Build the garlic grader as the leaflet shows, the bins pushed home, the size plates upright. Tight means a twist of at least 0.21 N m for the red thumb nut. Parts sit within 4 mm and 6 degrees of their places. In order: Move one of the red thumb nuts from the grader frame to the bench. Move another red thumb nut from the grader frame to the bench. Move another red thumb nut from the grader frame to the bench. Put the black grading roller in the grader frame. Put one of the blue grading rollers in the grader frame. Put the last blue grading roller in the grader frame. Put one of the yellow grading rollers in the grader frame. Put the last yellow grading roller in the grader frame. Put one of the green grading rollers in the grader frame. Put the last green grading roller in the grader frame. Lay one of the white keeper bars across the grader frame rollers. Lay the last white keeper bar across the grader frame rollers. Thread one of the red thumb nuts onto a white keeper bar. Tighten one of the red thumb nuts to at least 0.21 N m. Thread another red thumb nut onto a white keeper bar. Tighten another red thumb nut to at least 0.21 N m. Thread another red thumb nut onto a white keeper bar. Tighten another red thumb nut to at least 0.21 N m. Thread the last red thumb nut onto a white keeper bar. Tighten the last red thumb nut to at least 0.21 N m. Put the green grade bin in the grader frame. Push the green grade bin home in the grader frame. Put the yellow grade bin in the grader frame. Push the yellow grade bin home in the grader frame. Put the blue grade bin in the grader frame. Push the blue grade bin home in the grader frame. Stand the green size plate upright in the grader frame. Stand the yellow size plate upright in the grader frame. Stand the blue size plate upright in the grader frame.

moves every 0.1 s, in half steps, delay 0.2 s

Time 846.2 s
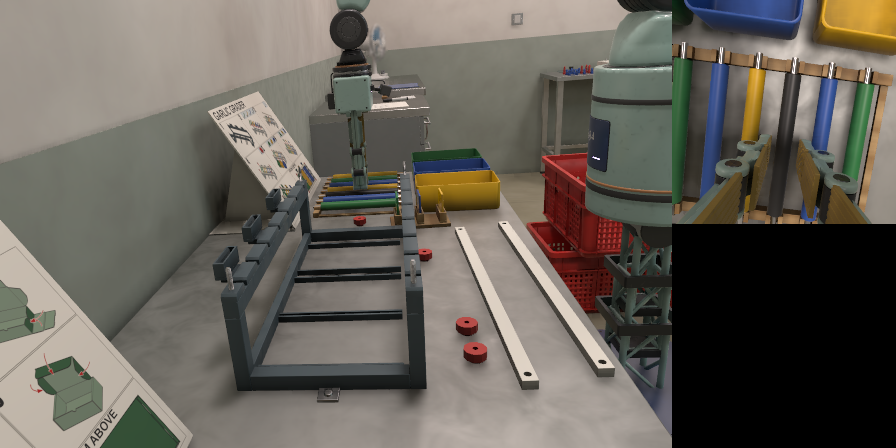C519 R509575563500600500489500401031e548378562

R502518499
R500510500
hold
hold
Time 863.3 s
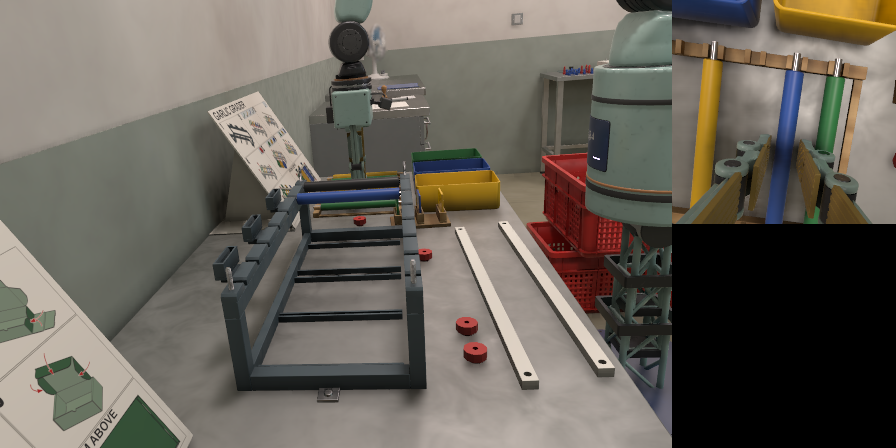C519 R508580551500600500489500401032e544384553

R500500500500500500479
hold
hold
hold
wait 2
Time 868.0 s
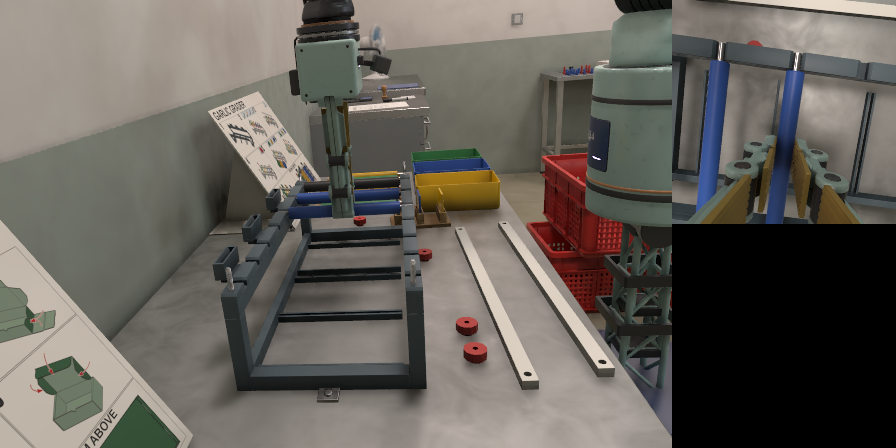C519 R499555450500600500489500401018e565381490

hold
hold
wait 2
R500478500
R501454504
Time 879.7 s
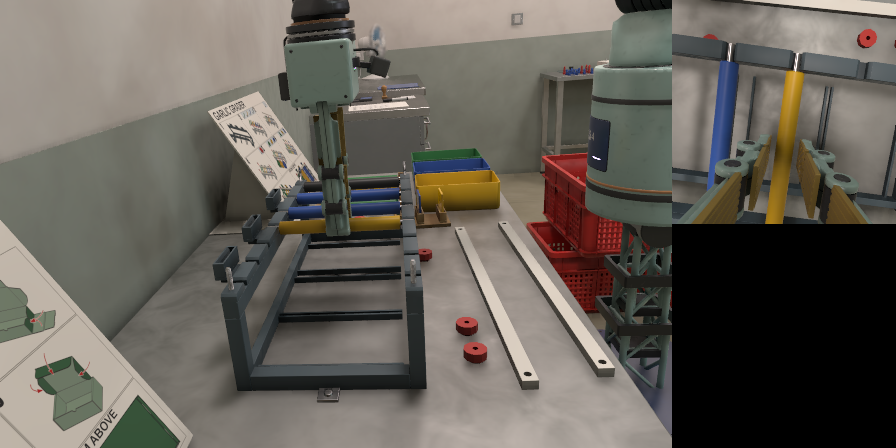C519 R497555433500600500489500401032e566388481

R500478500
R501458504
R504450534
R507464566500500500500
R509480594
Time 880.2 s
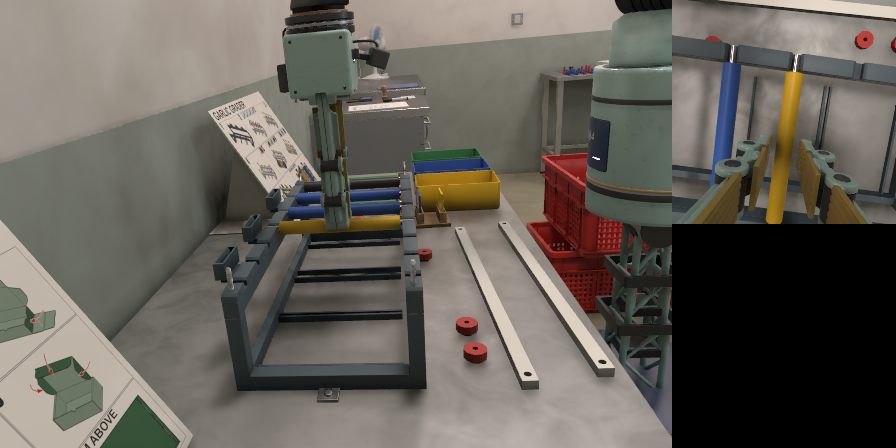C519 R497550433500600500489500401032e567385482

R511490604
R509500608
R510502610
R510502610
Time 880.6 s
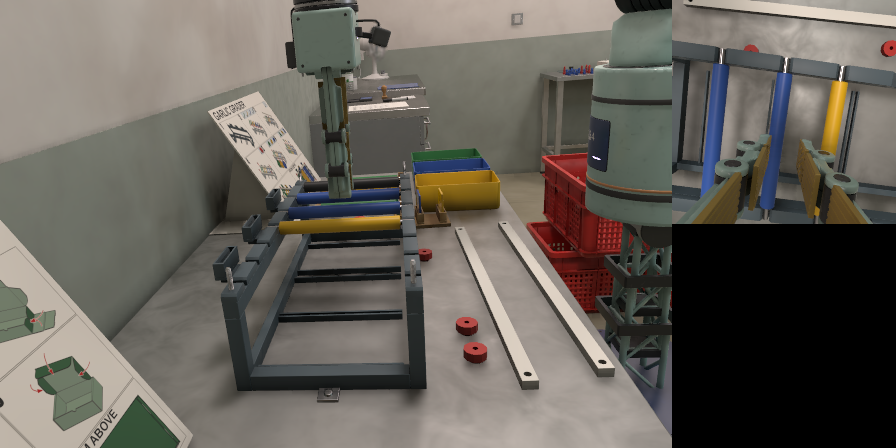C519 R499545450499600499489499401032e569375493

R510504610
R509504608
R511506607
R511506607
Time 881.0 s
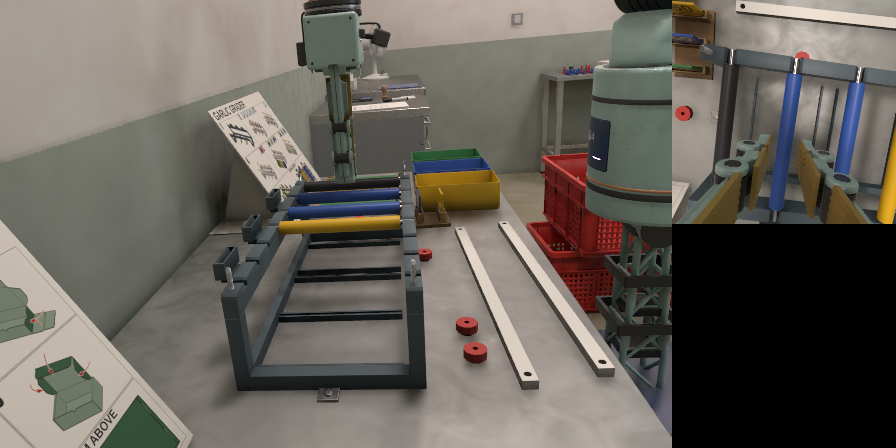C519 R501546474500600499489499401032e568369507

R509504608
R510506610
R512506609
R511508607
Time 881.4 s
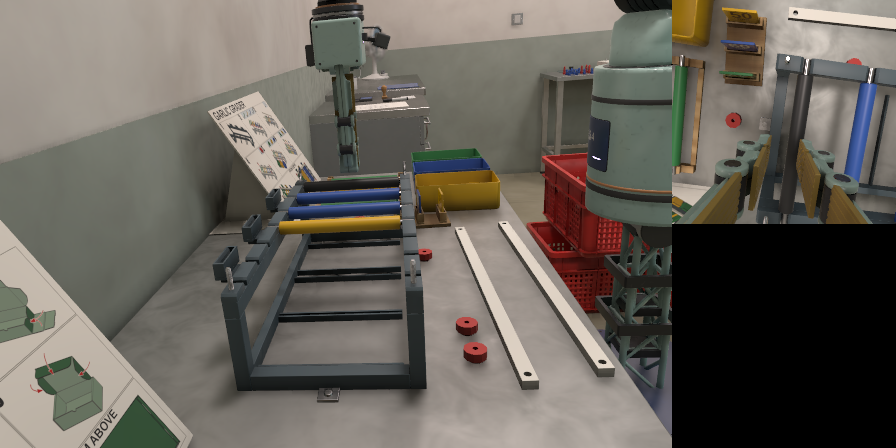C519 R503547496500600499489499401032e566365520

R509508608
R509510608
R511512607
R511516607
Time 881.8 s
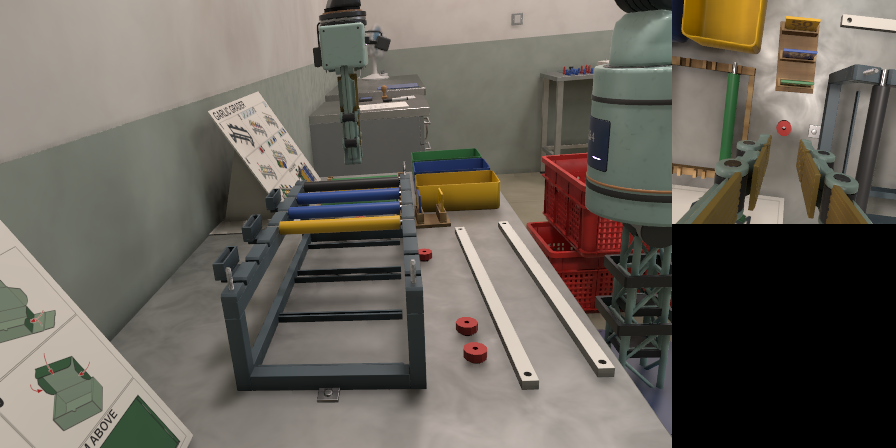C519 R505548520500600499489499401032e565362534

R509518608
R511522607
R510526605
R510532602
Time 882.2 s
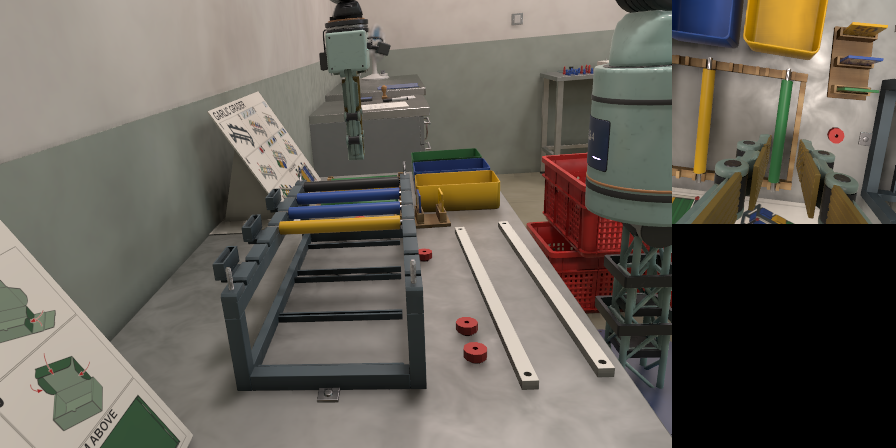C519 R508551542500600499489499401032e562362549

R508540596
R507548580
R506552561
R502546535
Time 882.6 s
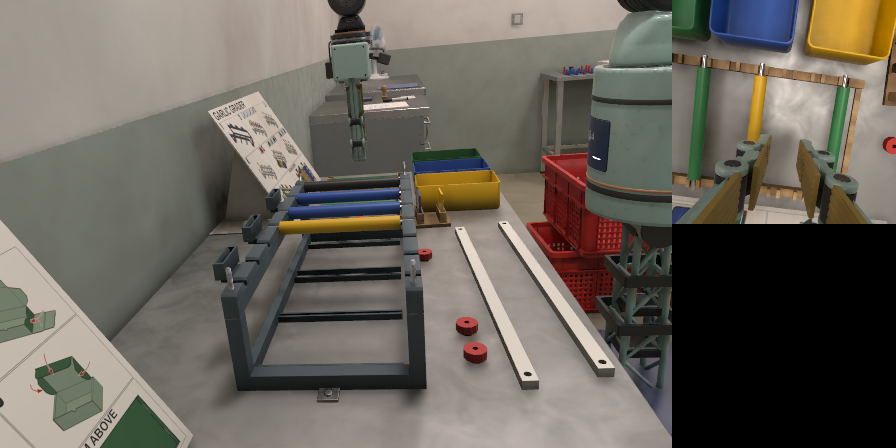C519 R510558564500600498489498401032e559366563

R501536516
R498520504
hold
hold
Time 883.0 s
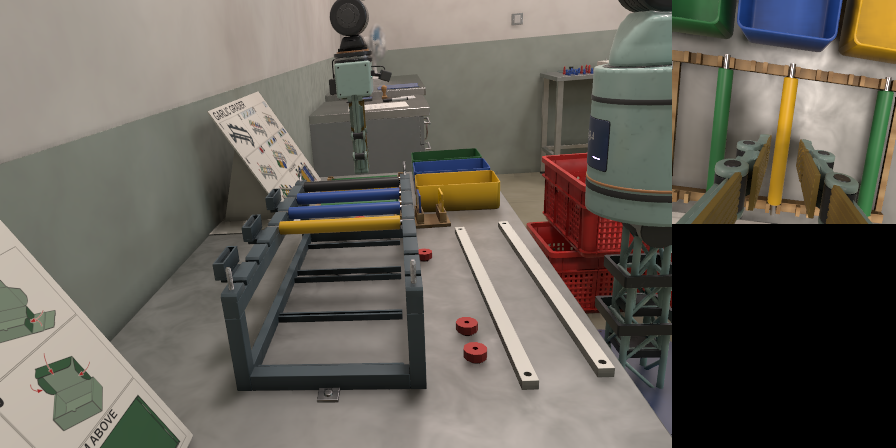C519 R511568573500600499489499401032e553373570

hold
R499518498
R497534499
R496542501
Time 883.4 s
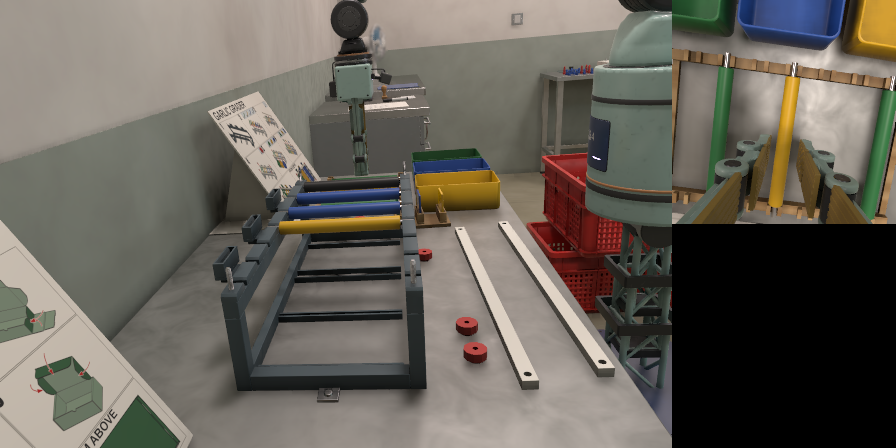C519 R511568573500600500489500401032e552374570

R498538501
R500534500
R500528500
R502518499
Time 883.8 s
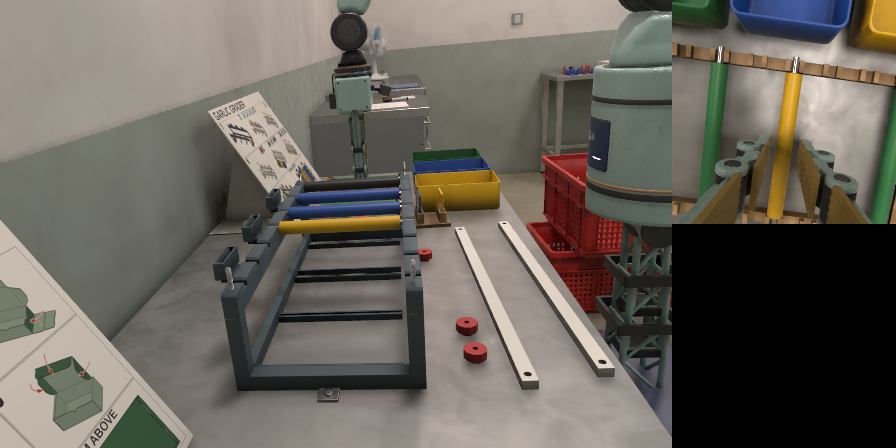C519 R510576573501600500489500401032e547380570

R502510499
hold
hold
R498500501500500500479
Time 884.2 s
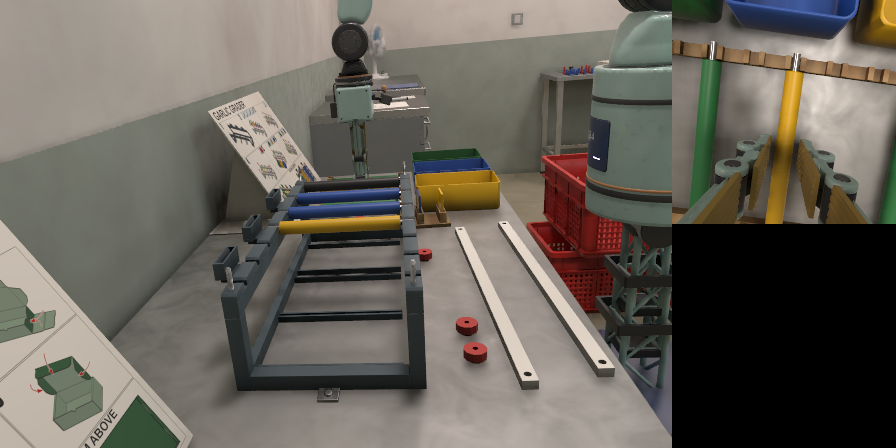C519 R510580573500600500489500401032e545383570

hold
R500500500
hold
hold
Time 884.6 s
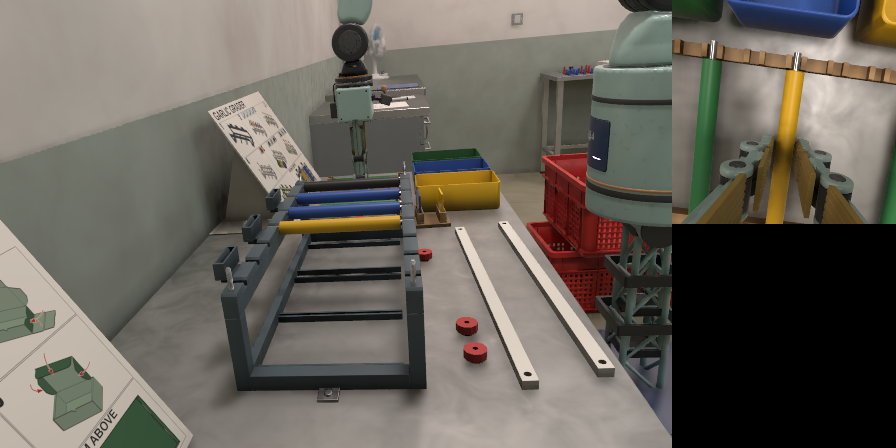C519 R510581573500600500489500401019e545383570

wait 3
R500476500
R500450500
R500418500
R500402500
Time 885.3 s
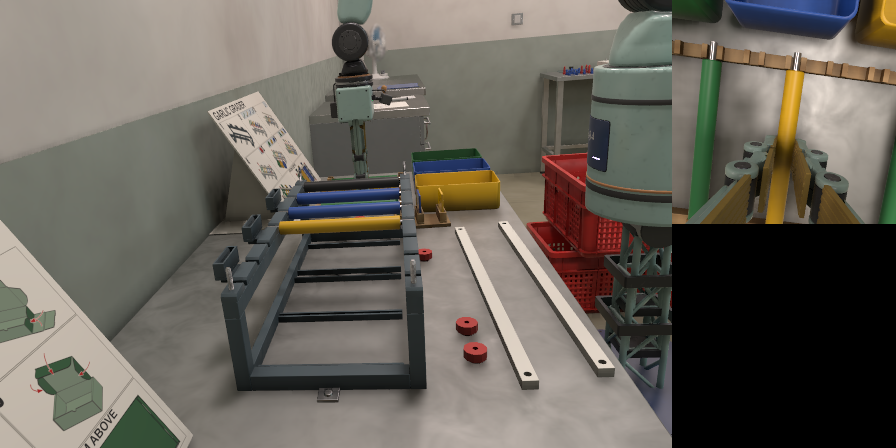C519 R510579573500600500489500401018e546382570

R500390500
R500388500
R500388500
R500388500
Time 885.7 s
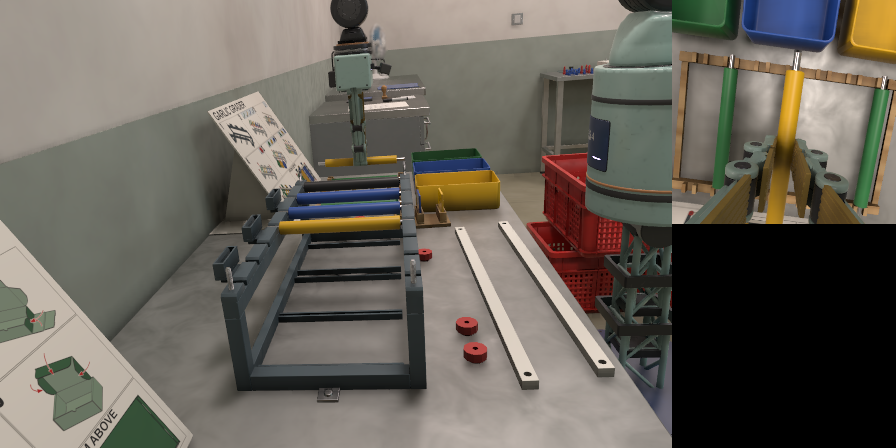C519 R510559573499600500489500401018e558367569

R499388498
R497390495
R497392482
R496398466
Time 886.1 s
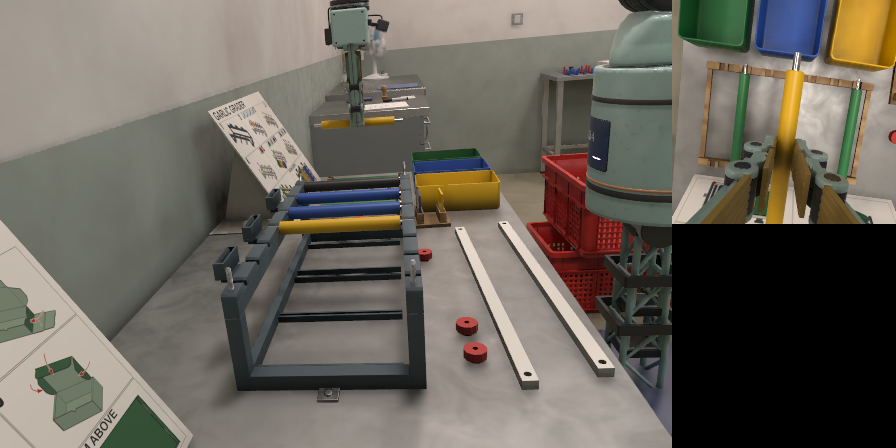C519 R510536573499600500489500401018e574352567

R493412441
R491432421
R489462400
R488486391
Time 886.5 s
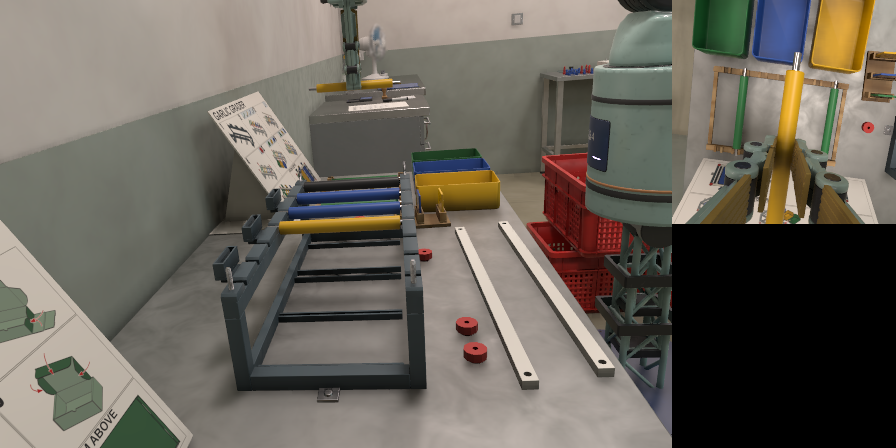C519 R510514566500600500489500401018e588341562

R489506389
R489516389
R489522389
R490524388
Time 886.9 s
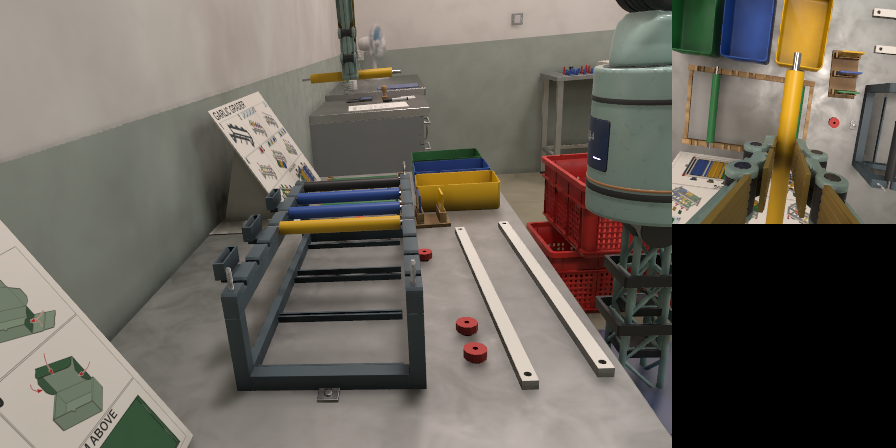C519 R507509545501600502489502401018e589341551

R490522388
R489522389
R489522389
R489522389
